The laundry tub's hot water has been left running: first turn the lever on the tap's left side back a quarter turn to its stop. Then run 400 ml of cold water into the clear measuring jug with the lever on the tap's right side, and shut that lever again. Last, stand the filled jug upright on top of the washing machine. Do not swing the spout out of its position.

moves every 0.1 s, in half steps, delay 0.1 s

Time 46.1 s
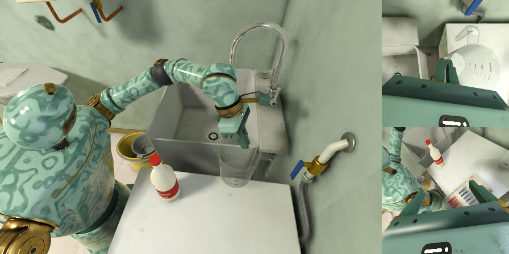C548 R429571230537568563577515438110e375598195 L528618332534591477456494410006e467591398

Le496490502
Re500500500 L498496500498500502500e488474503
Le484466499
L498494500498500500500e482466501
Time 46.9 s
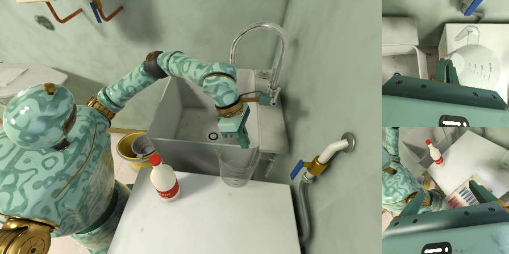C548 R429571230537568563577515438110e375598195 L528618332534591477456493410006e463584398

L491496521498496500500
L479496545498492500500
L469492576498488500500
L461492596498486500500
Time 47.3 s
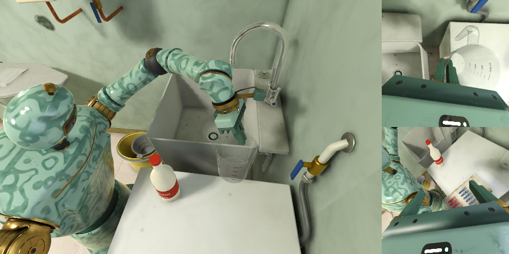C548 R429571230537568563577515438110e375598195 L524617343536591479462493408006e461583407

L457494607498484502500
L454494609498484502500
L452494611500482502500
L454492611500482502500
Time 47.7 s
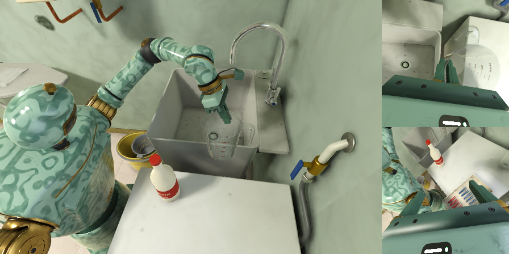C548 R429571230537568563577515438110e375598195 L515617365538591483474493404006e452583428

L454492609498482502500
L454494609498482502500e450538581
L454498611500482500500e453548575
L460504614500482500500e451556571
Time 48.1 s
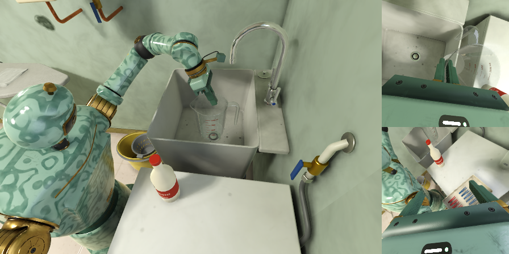C548 R429571230537568563577515438110e375598195 L507617385539591487485493401006e441590445

L468516612498482502500
L478530611498482502500
L493548606500484502500e457562547
L505562597500486500500e463562538
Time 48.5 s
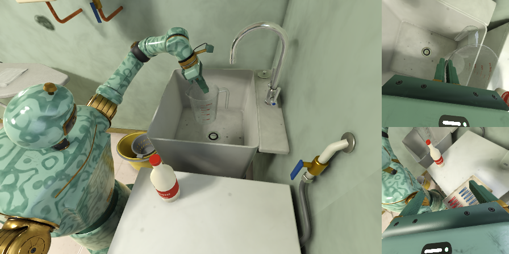C548 R428571230537568563577515438110e375598195 L503623408541591492497492400006e430601456

L518576587500486500500e468550528
L525582578500488500500
L527584572500488500500
L529588570500488502500
